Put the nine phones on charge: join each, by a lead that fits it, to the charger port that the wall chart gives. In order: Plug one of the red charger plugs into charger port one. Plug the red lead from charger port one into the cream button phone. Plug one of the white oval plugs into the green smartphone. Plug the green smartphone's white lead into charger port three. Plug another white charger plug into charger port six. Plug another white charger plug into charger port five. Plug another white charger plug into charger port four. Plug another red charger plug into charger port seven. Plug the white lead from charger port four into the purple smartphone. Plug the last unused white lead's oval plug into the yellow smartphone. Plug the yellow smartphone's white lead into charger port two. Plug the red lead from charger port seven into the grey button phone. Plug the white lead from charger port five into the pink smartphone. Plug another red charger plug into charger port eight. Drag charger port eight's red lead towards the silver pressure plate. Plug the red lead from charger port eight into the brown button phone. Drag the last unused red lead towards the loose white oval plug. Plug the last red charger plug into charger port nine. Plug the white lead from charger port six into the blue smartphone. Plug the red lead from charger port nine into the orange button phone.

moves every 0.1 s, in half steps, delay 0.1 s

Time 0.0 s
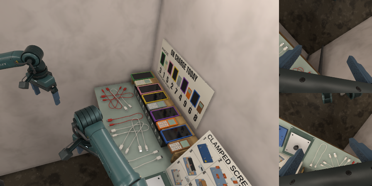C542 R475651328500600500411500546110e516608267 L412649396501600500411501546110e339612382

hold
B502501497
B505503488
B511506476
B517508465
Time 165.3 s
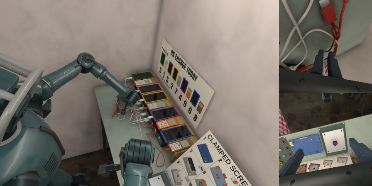C542 R510651305500600500466500594110e498608232 L491707462471571565416449519011e443631445

L494498506501500499500
hold
L499500501
hold
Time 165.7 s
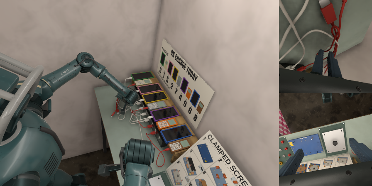C542 R510651305500600500466500594110e498608232 L490706463472570565416449519011e442631446

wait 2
L499502501
L496506501
L496508501
L496506501
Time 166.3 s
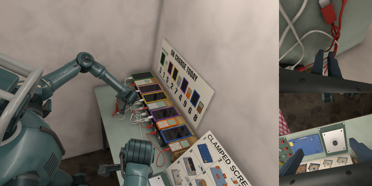C542 R510651305500600500466500594110e498608232 L489707463472570565416449519011e442631446

L497504500
L499502499500502503500
hold
L500500500500500500500
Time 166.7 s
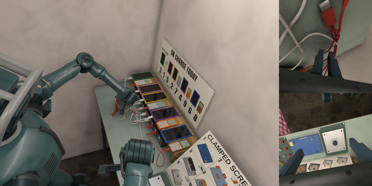C542 R510651305500600500466500594110e498608232 L489708463472570566417448519011e442632446

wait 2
L500500503
L499500504
L497502506499498499500
L497504506
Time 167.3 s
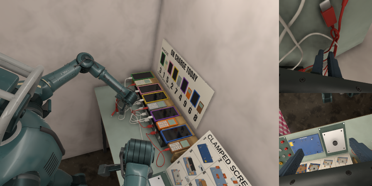C542 R510651305500600500466500594110e498608232 L489708463472570566417448519011e442632446

L496506504
hold
L497502500
hold
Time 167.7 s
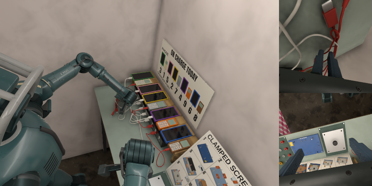C542 R510651305500600500466500594110e498608232 L488709464472571565416449519011e441632447

L500500500
hold
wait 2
L497502500
L496506501501500499500
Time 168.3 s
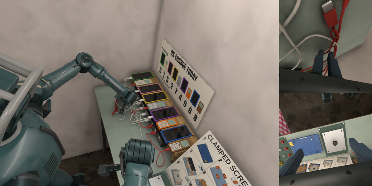C542 R510651305500600500466500594110e498608232 L488709464472571565416449519011e441632447

L496508501
L497506500e497512503
L497502500e491512506
Le497508503
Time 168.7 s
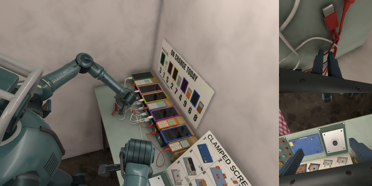C542 R510651305500600500466500594110e498609232 L487710464472570565416449519011e440634448

hold
hold
hold
L500502500
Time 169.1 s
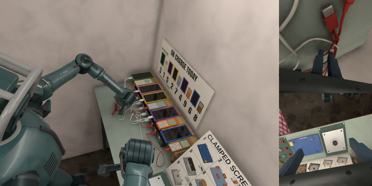C542 R510651305500600500466500594110e498608232 L487710464472570565416449519011e440634448

L500502500501502501503
L497504500500502503503
L497506500499500501495
hold
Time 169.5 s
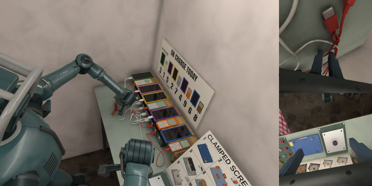C542 R510651305500600500466500594110e498608232 L487711464472570565417448519013e440635448

L500504500500500500500
hold
hold
hold
L500500500500500500492
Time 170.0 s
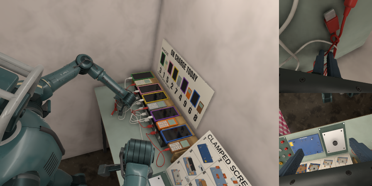C542 R510651305500600500466500594110e498608232 L487711464472570566417448519008e440635448

hold
hold
hold
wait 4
L499494499497500497500
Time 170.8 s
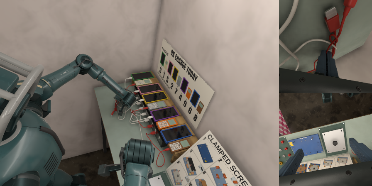C542 R510651305500600500466500594110e498608232 L487711464472570566417448519001e440635448

L499486499493498493500
L497474497485496484500
L496462496479496478500
L496456496476498476500
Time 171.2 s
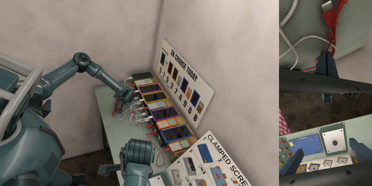C542 R510651305500600500466500594110e498608232 L486708464475576561413455521001e435633450

L496456496475498474500
L496454496474498476500
L496454496474500476500
L497456494474502476500
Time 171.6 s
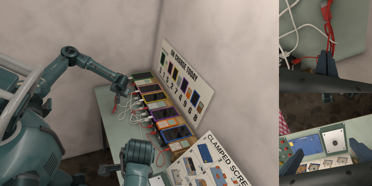C542 R510651305500600500466500594110e498608232 L485698463490589544406477526001e420629456

L497460494473502478500
L497470497480502483500
L499482499489502491500
L500492500494500497500
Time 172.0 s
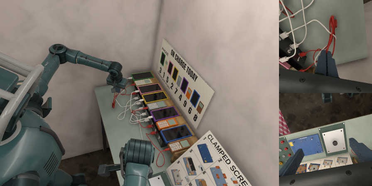C542 R510651305500600500466500594110e498608232 L484689462507596526405499531001e406629458

hold
hold
hold
L499498499
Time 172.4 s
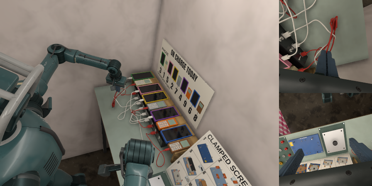C542 R510651305500600500466500594110e498608232 L484689462508597524405500530001e405629458

L500492497499500501500
L499480496493502501500
L496472496489502503500
L494470494489500505500
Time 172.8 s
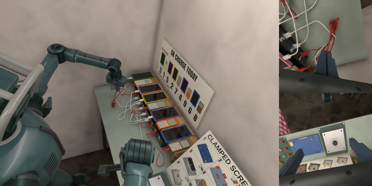C542 R510651305500600500466500594110e498608232 L484686461507598521405500531001e405628458

L497468494489502505500
L497466494489502503500
L494466494489502503500
L494468494489502505500e503484497
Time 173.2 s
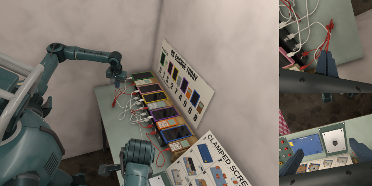C542 R510651305500600500466500594110e498608232 L483678460504599512405500532001e405627458

L497468494489502505500
L497468494490500504500
L497470494490500504500
L497478497491500503500
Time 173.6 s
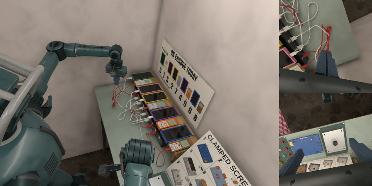C542 R510651305500600500466500594110e498608232 L482671459501600504406500533001e407624458

L497488497
L499494499
hold
hold
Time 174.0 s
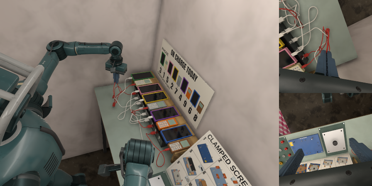C542 R510651305500600500466500594110e498608232 L482669458500600501406500533001e407624458

hold
hold
hold
hold
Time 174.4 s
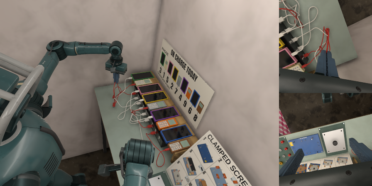C542 R510651305500600500466500594110e498608232 L482669458500600501406500533001e407624458

hold
hold
hold
hold
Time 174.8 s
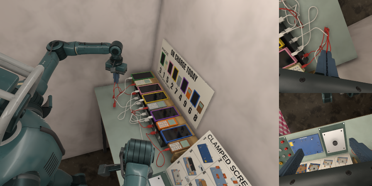C542 R510651305500600500466500594110e498608232 L482669458500600501406500533001e407624458

L500498500499502501500
L501492499
L501484496500502500500
L500476494
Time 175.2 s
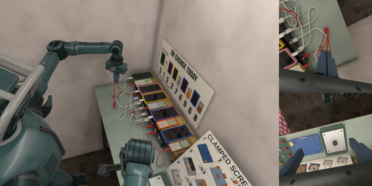C542 R510651305500600500466500594110e498608232 L482668458499600500406499534001e407624457

L500472494500504500500
L501472496500504500500
L501472496500504500500
L499472496500504500500
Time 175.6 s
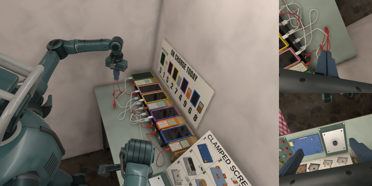C542 R510651305500600500466500594110e498608232 L482661457500600500407499537001e408621457

L500472494500504500500
L500472494500504500500
L501472496
L501474496499504501500
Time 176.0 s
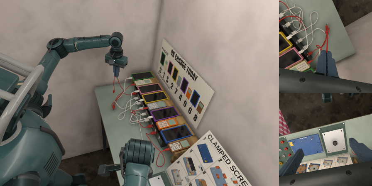C542 R510651305500600500466500594110e498608232 L482654456500600500408500540001e409620456

L500474494
L500476494500504500500
L500480497
L501490499
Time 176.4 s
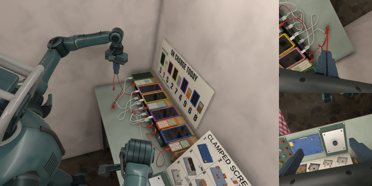C542 R510651305500600500466500594110e498608232 L482650455500600500409500542001e410618456

hold
L500500500
hold
hold
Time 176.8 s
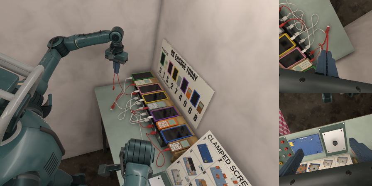C542 R510651305500600500466500594110e498608232 L482649454500600500409500542001e411618456

hold
hold
L501496499e497492497
L501492496
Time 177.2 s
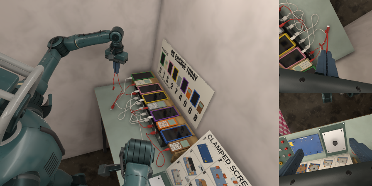C542 R510651305500600500466500594110e498608232 L482649454499600500409500542001e410618456

L504486493501498499500
L506480492501496499500
L509476489501496499500
L510474487503496500500
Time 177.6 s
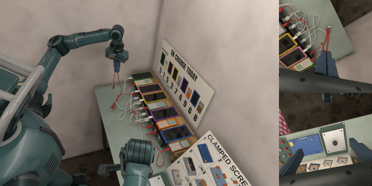C542 R510651305500600500466500594110e498609232 L483645452500600501408500540001e412615455

L507474487503496500500
L507476487
L509476489501496499500
L509474489501496499500
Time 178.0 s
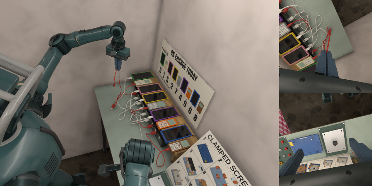C542 R510651305500600500466500594110e498609232 L485640450500600502408500538001e414613454

L507474487501496499500
L507476487503496500500e507476490
L509476489503498500500e507472487
L507476490501498499500e506476489
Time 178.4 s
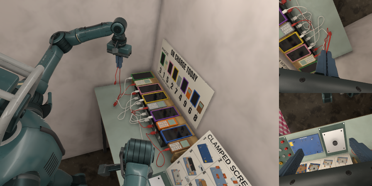C542 R510651305500600500466500594110e498608232 L487634447501600504406499535001e416609452

L504484493501498499500e503482492
L503492497e500486494
L501498499500498500500
hold
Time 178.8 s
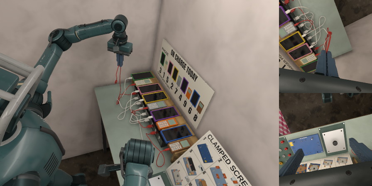C542 R510651305500600500466500594110e498608232 L488631446502600505406500534001e417605450

hold
hold
hold
hold
